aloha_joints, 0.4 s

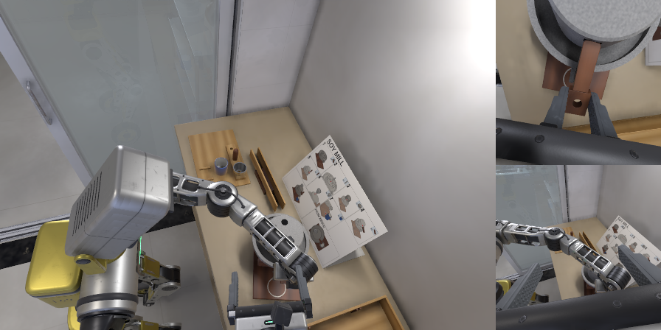R joints 92 47 -29 94 -56 89 -25, 382 -150 568, 16 89 -42, 97 -7 21, 110. L joints 89 -14 -89 39 -99 98 133, 527 -52 165, 3 19 -98, 99 -17 0, 29. Torso joints 419. Base. Camera 259 -297 1162, 17 55 -81, 98 -14 11
[1.559, -0.253, -1.556, 0.679, -1.730, 1.705, 2.323, 0.26, 1.613, 0.819, -0.506, 1.647, -0.979, 1.554, -0.432, 1.00, 0.419, 0.000, 0.000, 0.000]

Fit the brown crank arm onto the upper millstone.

[1.558, -0.197, -1.524, 0.746, -1.707, 1.689, 2.335, 0.00, 1.613, 0.819, -0.506, 1.647, -0.978, 1.554, -0.432, 1.00, 0.419, 0.000, 0.000, 0.000]
